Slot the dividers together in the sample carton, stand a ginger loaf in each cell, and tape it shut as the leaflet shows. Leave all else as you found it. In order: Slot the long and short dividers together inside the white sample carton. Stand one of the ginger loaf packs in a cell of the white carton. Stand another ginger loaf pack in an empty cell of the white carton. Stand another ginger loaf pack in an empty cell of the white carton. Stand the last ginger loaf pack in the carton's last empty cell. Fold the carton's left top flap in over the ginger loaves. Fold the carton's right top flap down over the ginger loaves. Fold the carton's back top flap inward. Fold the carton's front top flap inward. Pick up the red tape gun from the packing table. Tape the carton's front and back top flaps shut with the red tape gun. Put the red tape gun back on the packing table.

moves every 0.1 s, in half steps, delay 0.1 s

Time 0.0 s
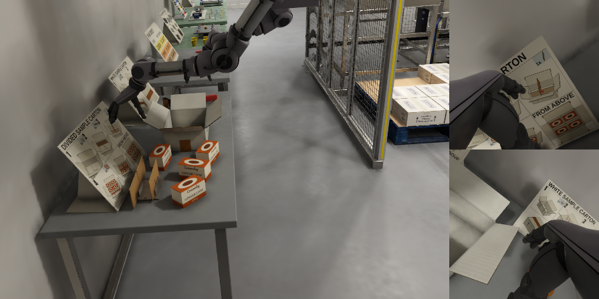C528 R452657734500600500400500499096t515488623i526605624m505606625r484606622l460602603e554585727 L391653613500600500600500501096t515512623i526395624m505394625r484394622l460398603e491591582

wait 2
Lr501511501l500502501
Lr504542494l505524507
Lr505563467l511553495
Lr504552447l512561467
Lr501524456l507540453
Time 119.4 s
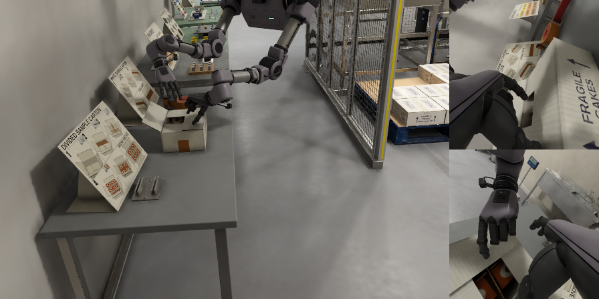C528 R426656675500600502540501408096t515462607i529632604m505633605r481633602l455623584e471623749 L445678666438578497542530414047t513496624i524412625m505456574r489460566l473463559e539639702

Lt504500501
hold
R484508518492512497500 Lt505501500
R458524548481530488500 Lt505501500
R437540575472542481500
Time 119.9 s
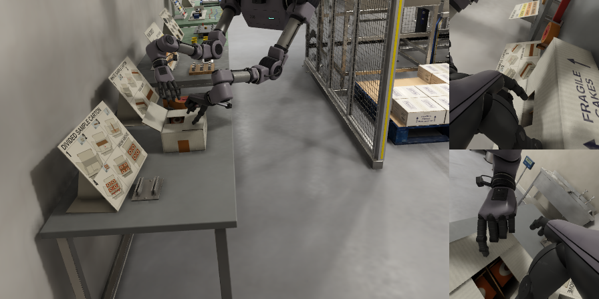C528 R424657677502600497534497406096t515462607i529632604m505633605r481633602l455623584e471625750 L445677666438578497542530414045t515494624i524412625m505456574r489460566l473463559e539639702

R432542582469546481500 Lt504502500
R434540580469548481500
R435542581467548480500
R435542581467546480500
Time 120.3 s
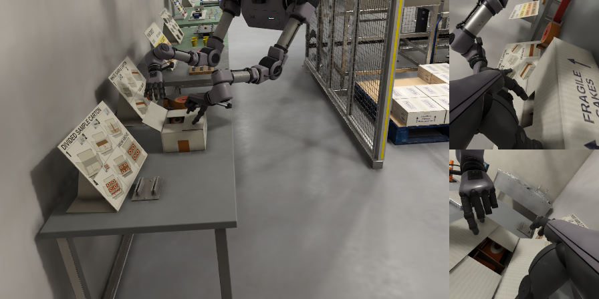C528 R410666693511596473499473404096t515462607i529632604m505633605r481633602l455623584e466640774 L445677666438578497542530414047t515496624i524412625m505456574r489460566l473463559e539639702

R435544581467546480500
R435542579466548482500 Lt505501501
R437544580469548481500
R453534562475536486500
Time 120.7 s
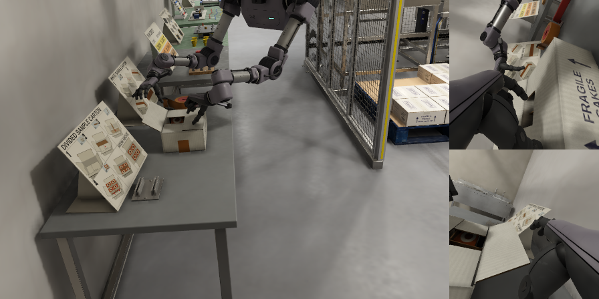C528 R396674709510584446461454420096t515462607i529632604m505633605r481633602l455623584e464646800 L445677666438578497542530414047t515496624i524412625m505456574r489460566l473463559e539639702

R477516530488518493500
hold
Lt506500500
hold
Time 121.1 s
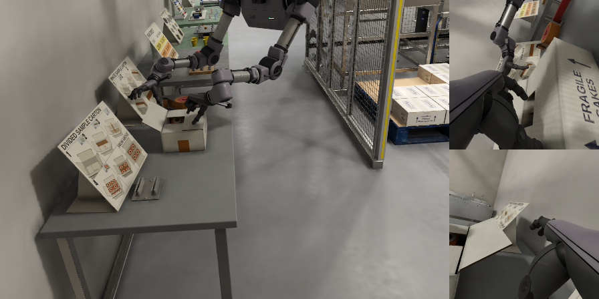C528 R391677715507579439450450430096t515462607i529632604m505633605r481633602l455623584e464647809 L445677666438578497542530414046t515495625i524412625m505456574r489460566l473463559e539639702

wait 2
R502502501
Lt505501499
R502502501
hold
Lt505500500
R503506502
R508540503 Lt505499501
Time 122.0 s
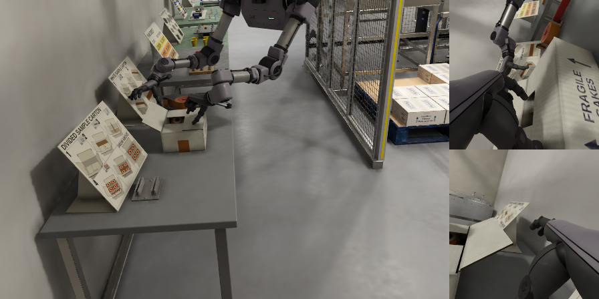C528 R391677714507579439450450430096t515462607i529632604m505633605r481633602l455623584e464647809 L445677666438578497542530414047t515496623i524412625m505456574r489460566l473463559e539639702

R515576507
R532576507499502502500 Lt505498501
R546554505
R553512503
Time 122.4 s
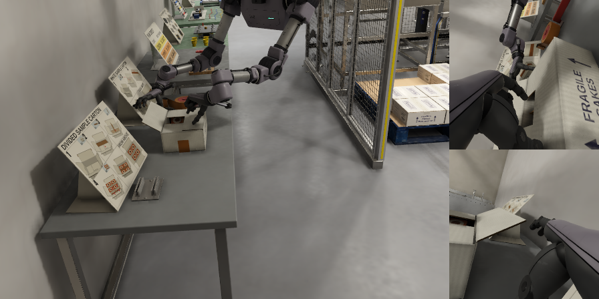C528 R396691715506579438450449430096t515462607i529632604m505633605r481633602l455623584e467648808 L445677666438578497542530414046t515495624i524412625m505456574r489460566l473463559e539639702

R550474503503500500500
R553452503
R559446502504498501500 Lt505498500
R566454503509498502500
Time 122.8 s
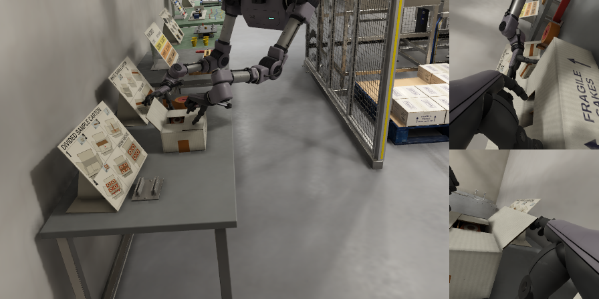C528 R407685716506580440449450429096t515462607i529631605m505633605r481633602l455623584e477652812 L445677666438578497542530414046t515495624i524412625m505456574r489460566l473463559e539639702

R572466505512500501500i500502499
R579480505512500501500
R581496506513498503500
R578518507516498502500 Lt505497501
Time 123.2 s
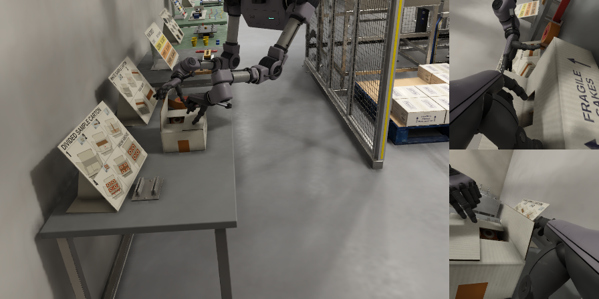C528 R423679717505585447450456426096t515462607i529632604m505633605r481633602l455623584e492656813 L445677666438578497542530414046t515495624i524412625m505456574r489460566l473463559e539639702

R569536505516498502500
R558556504512498501500
R543566503
R526550502504498501500i500496503
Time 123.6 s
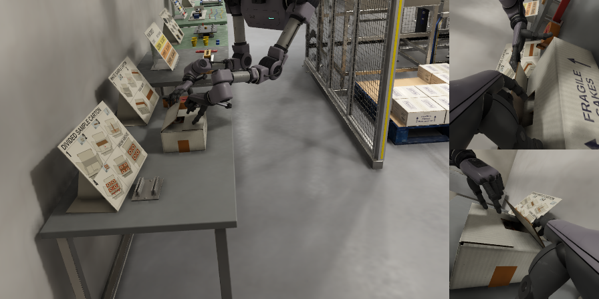C528 R436687718504589454450462422096t515462607i530636601m505634605r481633602l455623584e509656808 L445677666438578497542530414046t515495624i524412625m505456574r489460566l473463559e539639702

R509520502i499495504 L506506505
R490482500i499495504 L519480505
R476452502m500497503 L535452504503500502500t504498500
R467436500501498498500i499495504 L543438503
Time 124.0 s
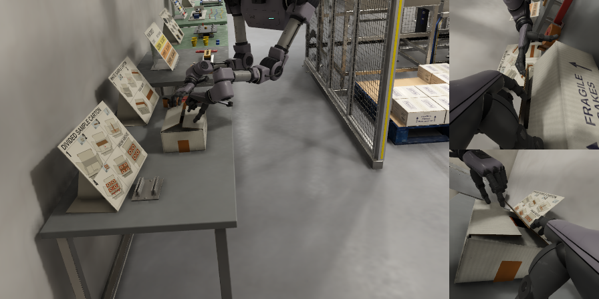C528 R436687719503589455450462422096t515462607i529634603m505634605r481633602l455623584e511656808 L448674666438578497542530414044t518493625i524412625m505456574r489460566l473463559e540640702

R468438499m500500501 L539440502t498502500
R480458497m500500499 L524460501t496503500
Ri500501499 Lt496503500
R500500500i500502498
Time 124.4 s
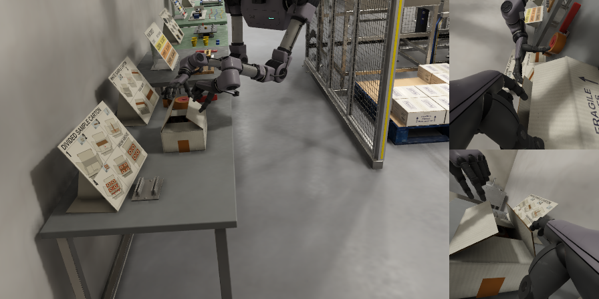C528 R431676718504589455450463421096t515462607i529629607m505633606r481633602l455623584e503657808 L454664667437578497542531415045t517494625i524412625m505456574r489460566l473463559e545644704

Ri500503498
L500500500499500502500
hold
R498500499
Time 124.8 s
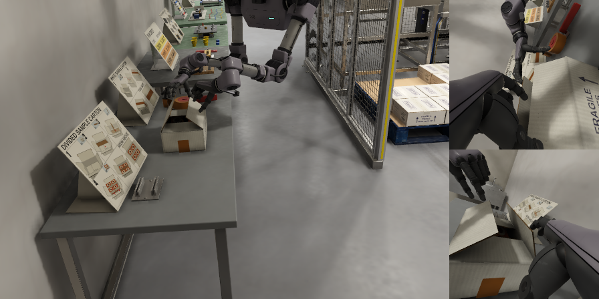C528 R431676719504589455451463421096t515462607i529632604m505633605r481633602l455624584e503657808 L454664667437577497541531414046t515495625i524412625m505456574r489460566l473463559e545644704

L500500500
hold
hold
R493460500497500500500 L513452500500500503500i500502500
R483420499496500499500 L528410496502496504500t499497500i499506500
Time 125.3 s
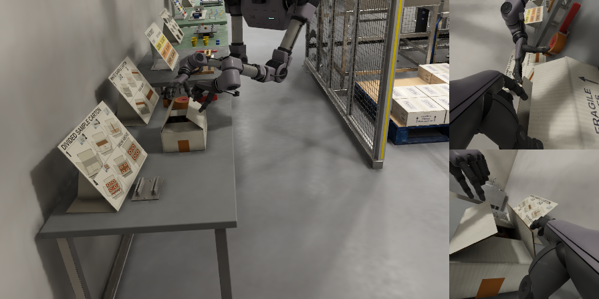C528 R431676718504589455451463421096t515462607i529633604m505633605r481633602l455624584e503657808 L454664667437577497541531414046t515495625i524412625m505456574r489460566l473463559e545644704

R468414503 L545426484508480503500t499493500i499509500
R456430512 L562468475513464503500t500490500i499511500
R441448525 L583504468520450500500t500491500i499505500
R425462533 L594526459524440501500t500492500i499505500
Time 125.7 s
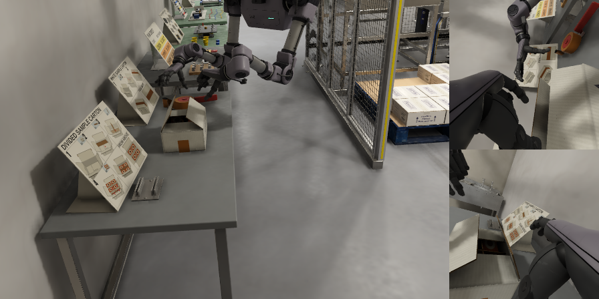C528 R424660719505588453450462422096t515462607i529632604m505633605r481633602l455624584e492656809 L463649663435576492552536423036t515489625i523420626m505456574r489460566l473463559e554647704

R415470536497500500500 L595536454524436501500t500499500i499505500
R419476534 L596538453523436500500t501488498i499517497m500500498r500500498l500499498
R449486521 L595536452523436500500t500502500i500501500m500500501r500501500l500499500
L595536452523436500500t500500499i500498500m500500501l500500501
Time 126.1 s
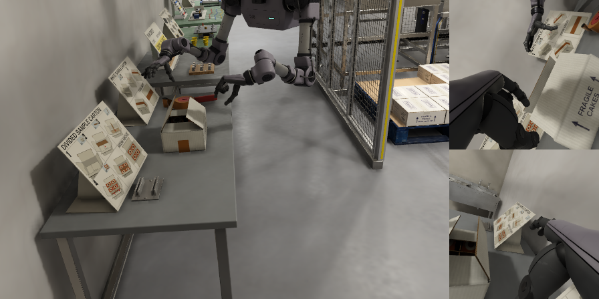C528 R407653727505588453451461422096t515462607i529633604m505633605r481633602l455624584e470648822 L484656653443579478580547461024t515482624i523429625m505456573r489460566l473463559e581654709

L598536451523436500500t500503500i501491501r500500501
L598538451524434498500
L592536452521434499500
L590534451521436499500
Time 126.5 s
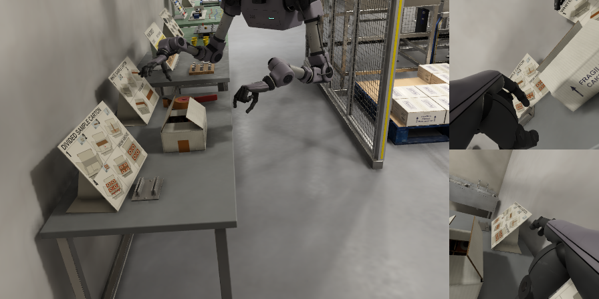C528 R405652727505588452450461422096t515462607i529633604m505633605r481633602l455624584e468647823 L505664643457585469587549511025t515482624i523426625m505456574r489460566l473463560e601653715

L594536449521434499500
L596536447521434499500
L593536450522436497500
L593536450522436497500
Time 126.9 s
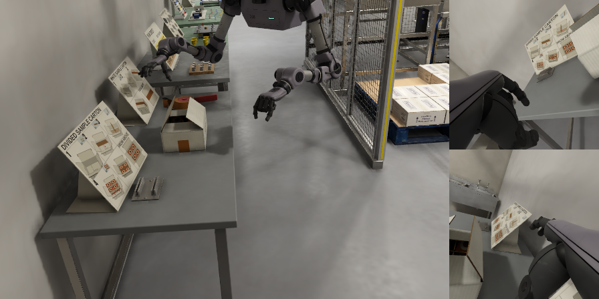C528 R405652727505588452450461423096t515462607i529633604m505633605r481633602l455624584e468647823 L526671632473591468570542558026t515481624i523425625m505456574r489460566l473463560e612651719

L596536447522434497500
L597536446522432497500
L597536446522432497500
L597536446522434497500
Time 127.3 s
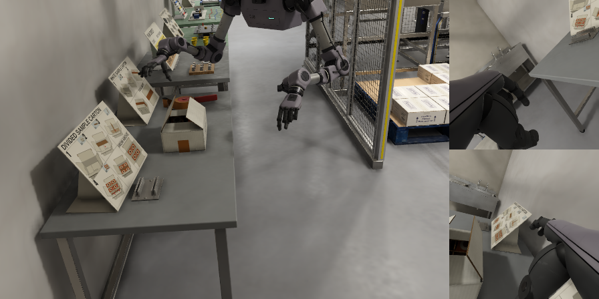C528 R405652727505588452450461423096t515462607i529633604m505633605r481633602l455624584e468647823 L547679621487596475535528590026t515481624i523425625m505456574r489460566l473463560e618647713

L597536446524434495500
L598536444524434495500
L597534446522436497500
L590532451522440497500
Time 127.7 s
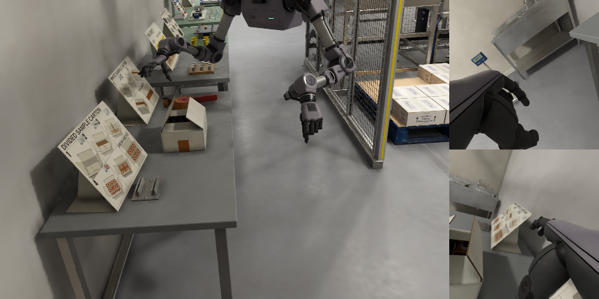C528 R405652727505588452450461423096t515462607i529633604m505633605r481633602l455624584e468647823 L568687610497599489488510599026t515481624i523425625m505456574r489460566l473463560e620643702

L560520468515460497500
L521506489
hold
R499500502
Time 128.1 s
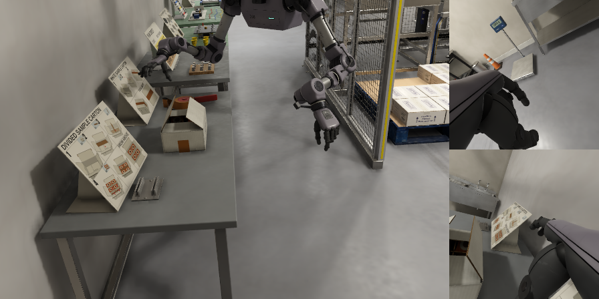C528 R405652727505588452451461423096t515462607i529633604m505633605r481633602l455624584e468647823 L580691603499600500460500592026t515481624i523425625m505456574r489460566l473463560e619640694

hold
hold
L501502498
hold
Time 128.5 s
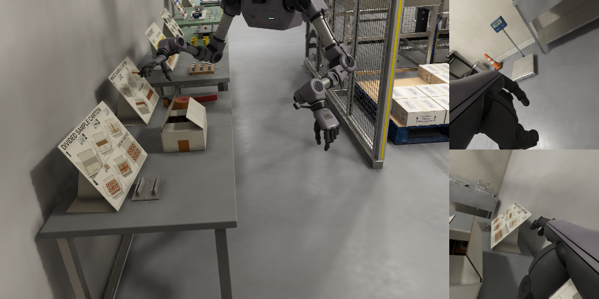C528 R405652727505588452451461422096t515462607i529633604m505633605r481633602l455624584e468647823 L580691603500600500460500592026t515481624i523425625m505456574r489460566l473463560e619640694

hold
hold
B501500502
B503498507
B506495514
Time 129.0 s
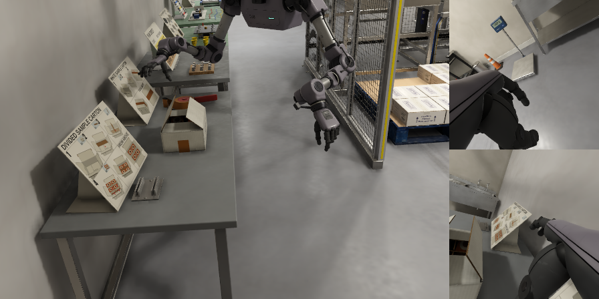C528 R405652727505588453451461422096t515462607i529633604m505633605r481633602l455624584e468647823 L581692603500600500460500592026t515481624i523425625m505456574r489460566l473463560e618640694

B510492522
B514490529
B518488537
B521487543
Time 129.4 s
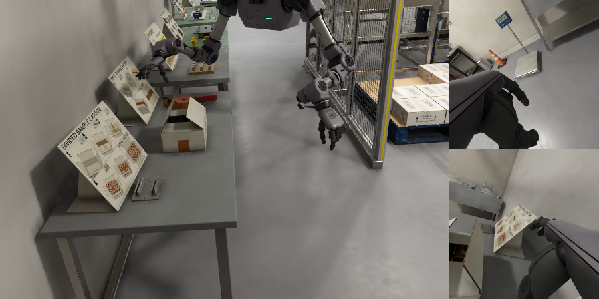C528 R403652717508588453456461419096t515462607i529633604m505633605r481633602l455624584e460647817 L587692605500600500454500589026t515481624i523425625m505456574r489460566l473463560e618640698

B524484551
B526483556
B529481561
B532480567
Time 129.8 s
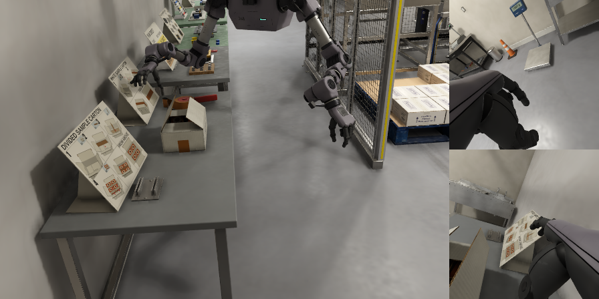C528 R402652693515588455468461414096t515462607i529633604m505633605r481633602l455624584e443647800 L600691609500600500442500581026t515481624i523425625m505456574r489460566l473463560e618640706

B534479570
B536477575
B538476578
B538476579
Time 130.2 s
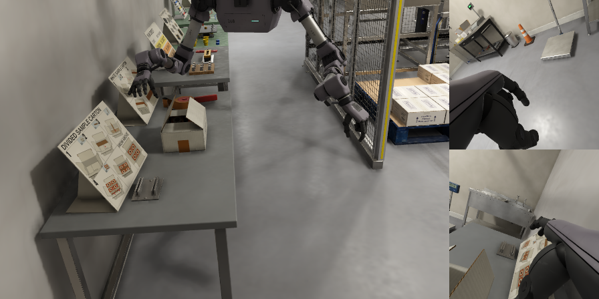C528 R406652659524588459487461409096t515462607i529633604m505633605r481633602l455624584e424647772 L618691619500600500426500567026t515481624i523425625m505456574r489460566l473463560e614640717

B539476582
B541475584
B541475584
B540475582
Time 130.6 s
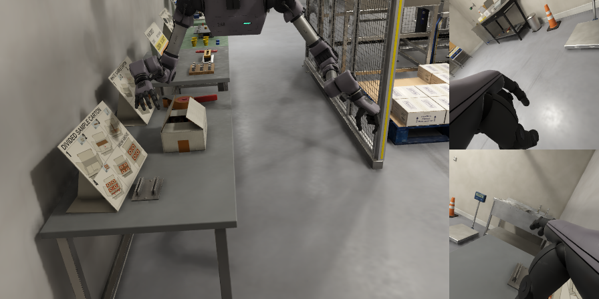C528 R420652621533588466510461408096t515462607i529633604m505633605r481633602l455624584e409647736 L635692635500600500412500547026t515481624i523425625m505456574r489460566l473463560e607640729

B538476580
B538477579
B537477576
R500498500500500500500 B536478574
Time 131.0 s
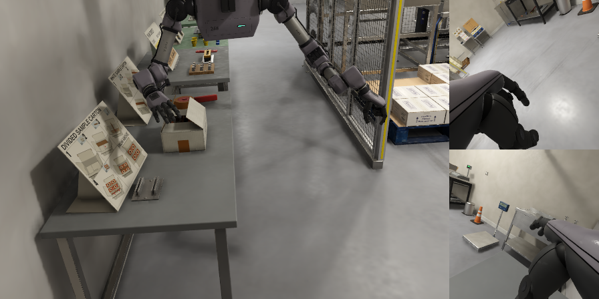C528 R442652588541588475532461414096t515462607i529633604m505633605r481633602l455624584e404647696 L647692654500600500403500523026t515481624i523425625m505456574r489460566l473463560e598640739

B534479571
R502500501 B531480566
B528481560
B526483556
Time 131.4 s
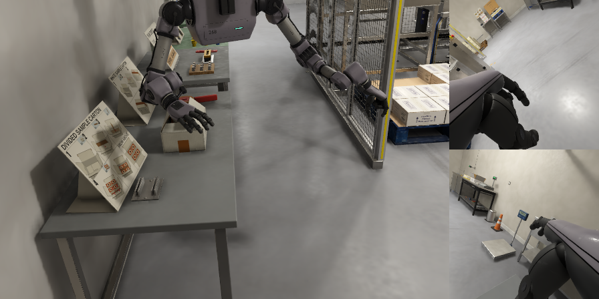C528 R469652565545588485550461423096t515462607i529633604m505633605r481633602l455624584e408647662 L654691673500600500400500502026t515481624i523425625m505456574r489460566l473463560e587640745

B524484550
B520487542
B517489535
B513491528
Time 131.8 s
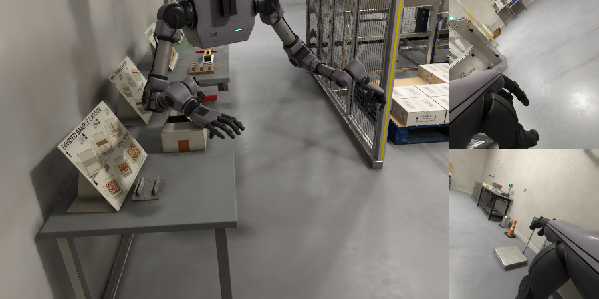C528 R490652552547588492562461432096t515462607i529633604m505633605r481633602l455624584e415647638 L656691687500600500401500486026t515481624i523425625m505456574r489460566l473463560e579640748

B509493521
B506495514
B503498507
B500498504
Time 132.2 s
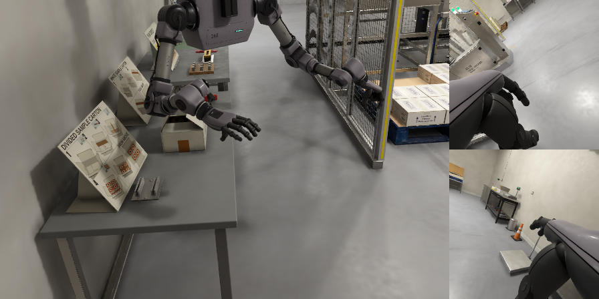C528 R500652547547588495566461436096t515462607i529633604m505633605r481633602l455624584e419647628 L657691694500600500402500480026t515481624i523425625m505456574r489460566l473463560e576640749

B498495508
B496491516
B495487525
B493483533
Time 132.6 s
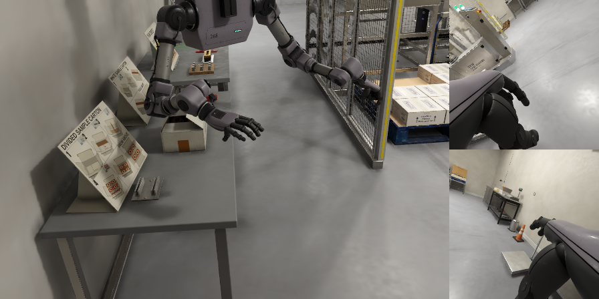C528 R502652547547588496568461438096t515462607i529633604m505633605r481633602l455624584e419647626 L655691698500600500403500477026t515481624i523425625m505456574r489460566l473463560e572640751

B492479539
B490476545
B489472553
B488469558
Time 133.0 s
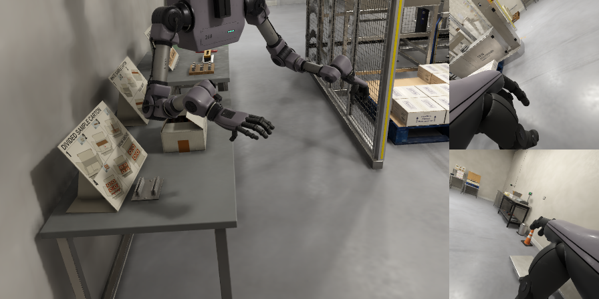C528 R510652548547588502575461446096t515462607i529633604m505633605r481633602l455624584e418647617 L645691716500600500406500466026t515481624i523425625m505456574r489460566l473463560e556640759

B487466563
B487464567
B486461572
B485458577
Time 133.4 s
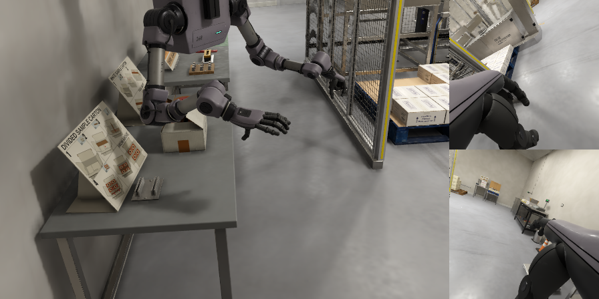C528 R523652553546588511583461461096t515462607i529633604m505633605r481633602l455624584e420647603 L623691743500600500414500449026t515481624i523425625m505456574r489460566l473463560e529640769

B485458577
B485457580
B484455583
B484456582
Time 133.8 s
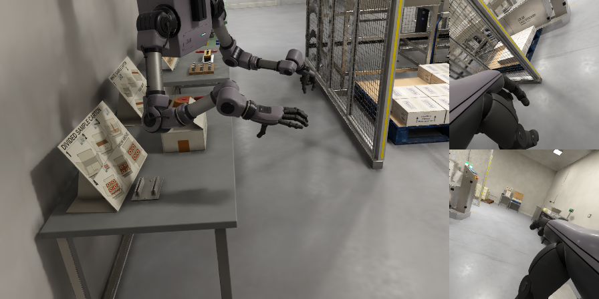C528 R538652561542588522590461482096t515462607i529633604m505633605r481633602l455624584e426647585 L590691770500600500429500430026t515481624i523425625m505456574r489460566l473463560e492640772

B484456582
B484456582
B485456581
B485458578
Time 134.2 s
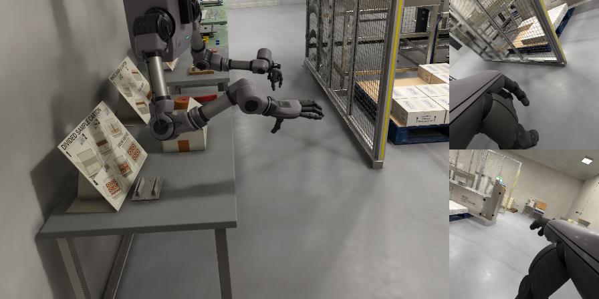C528 R552652576534588532592461508096t515462607i529633604m505633605r481633602l455624584e439647565 L543691790500600500451500413026t515481624i523425625m505456574r489460566l473463560e444640764

B485459575
B486460573
B487464568
B487467563
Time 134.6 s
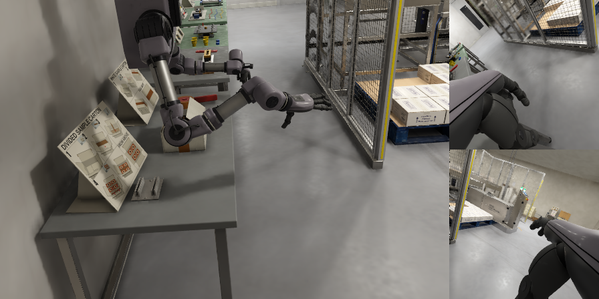C528 R559652588527588539588461527096t515462607i529633604m505633605r481633602l455624584e449647556 L507692796500600500470500405026t515481624i523425625m505456574r489460566l473463560e420640752

B488469557
B489471554
B490475547
B491479541
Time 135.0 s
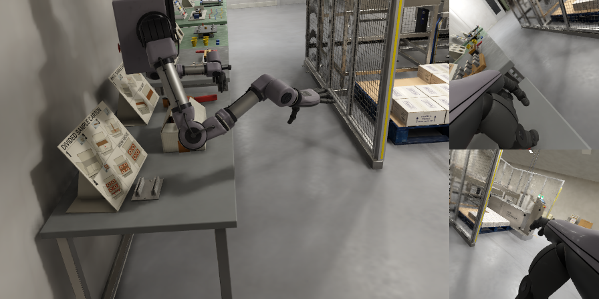C528 R564652599520588543582461542096t515462607i529633604m505633605r481633602l455624584e461647549 L475692795500600500488500401026t515481624i523425625m505456574r489460566l473463560e397640737

B493482533
B495486525
B496490518
B498495511
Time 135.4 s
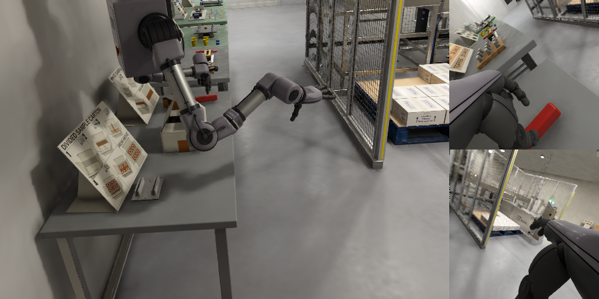C528 R566652607515588545577461550096t515462607i529633604m505633605r481633602l455624584e469647546 L457692792500600500498500400026t515481624i523425625m505456574r489460566l473463560e385640725

hold
hold
hold
hold
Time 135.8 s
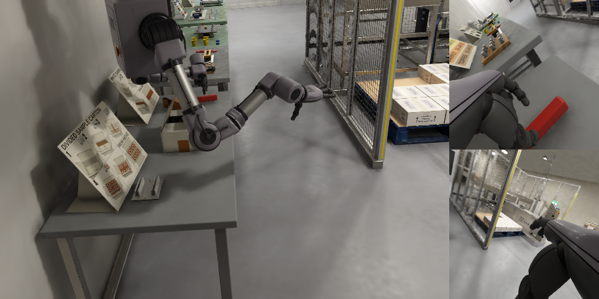C528 R566652609514588545576461552096t515462607i529633604m505633605r481633602l455624584e470647545 L454691792500600500500500400026t515481624i523425625m505456574r489460566l473463560e383640724

hold
Lt500502501i500498501m500500502
Lt500510502i501489502m500499515r500501508l500501502
Lt500520501i502480501m500484536r500496531l501501519
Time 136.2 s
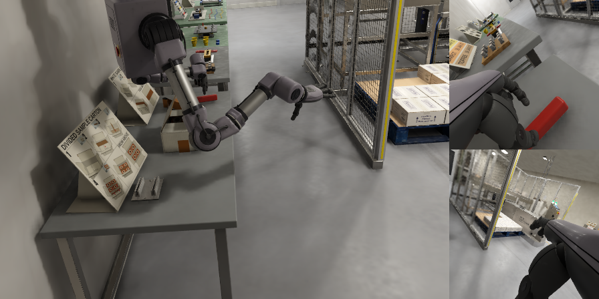C528 R566652609514588545576461552096t515462607i529633604m505633605r481633602l455624584e470647545 L454691792500600500500500400027t515483624i523424626m505456576r489460566l473463560e383640724

Lt500525499i502478500m500453547r498465553l498484542
Lt500522497i502481497m500442534r495439546l490450544
Li501489497m500460514r495441524l487437524
Lm500479501r497469504l490454503
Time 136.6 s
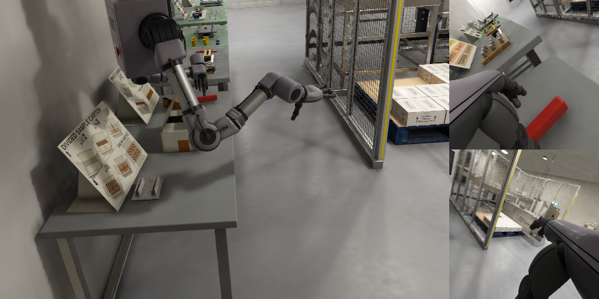C528 R566652608514588545576461552096t515462607i529633604m505633605r481633602l455624584e470647545 L454692792500600500500500400091t515509624i525399626m505408626r486418623l468434608e383640723

Lm500490500r499486498l495478494
Lm500493500
Ll499496498
hold
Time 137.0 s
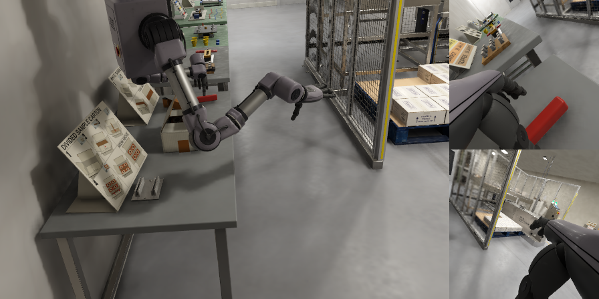C528 R566652608514588545576461552096t515462607i529633604m505633605r481633602l455624584e470647545 L454691792500600500500500400096t515513623i525399626m505394626r484395622l461399604e383640723

Lr500499500
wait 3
Lt500492502i500499500m500502500r500503500l500501501
Lt500489502i500503500m500506500r501506500l501504502
Lt500486502i499506500m500509500r501509500l501507503
Lt500487500i499509499m500511500r501510500l502508504
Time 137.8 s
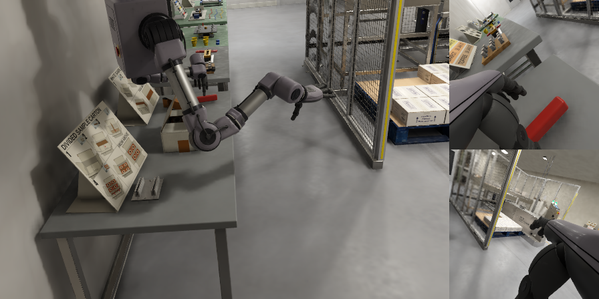C528 R566652608514588545576461552096t515462607i529633604m505633605r481633602l455624584e470647545 L454691792500600500500500400090t515504625i525401626m505398625r484398622l461402605e383640723

Lt500490500i499509499m500511500r501511500l501506503
Lt500492500i499509500m500511500r501511500l501506502
Lt500491500i499510500m500511500r501511500l502508501
Lt500490500i499511500m500511500r501511500l502510501
